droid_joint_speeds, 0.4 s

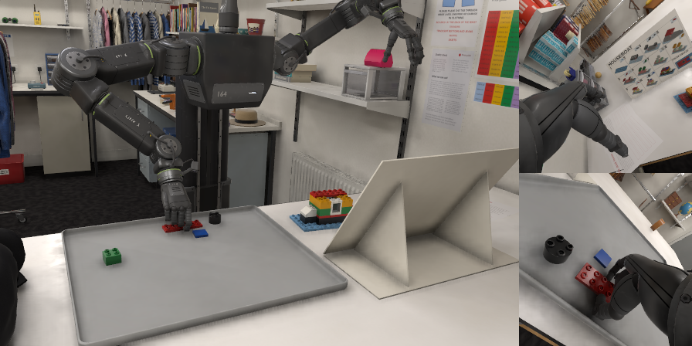R joints 75 79 -121 122 11 -46 95, 398 -341 2, 0 0 -100, 99 -16 0, 16, tips 14 19 91, 15 59 91, 5 37 55, -9 33 49, -18 34 44. L joints -17 124 36 108 103 -63 40, 499 298 424, 0 0 -100, -100 0 0, 81, tips 13 10 103, 18 -89 104, 3 -89 105, -11 -90 102, -24 -88 86. Torso joints 892. Base. Camera 1326 -808 471, -76 58 -29, 59 81 5

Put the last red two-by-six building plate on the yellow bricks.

[0.26, 0.24, 0.18, 0.32, 0.50, -0.22, -0.47, 0.98, 0.001, 0.003, -0.001, 0.000, 0.000, 0.000, 0.000, 0.000, -0.004, 0.001, 0.003, -0.003, -0.001, 0.002, -0.001, 0.01, -0.01, 0.00, 0.01, 0.00, 0.00, 0.00, 0.00, 0.000, 0.000, 0.000, 0.000, 0.000, 0.000, 0.000, 0.000, 0.000, 0.000, 0.000, 0.000, 0.000, 0.000, 0.000, 0.000, 0.000, 0.000, 0.000]
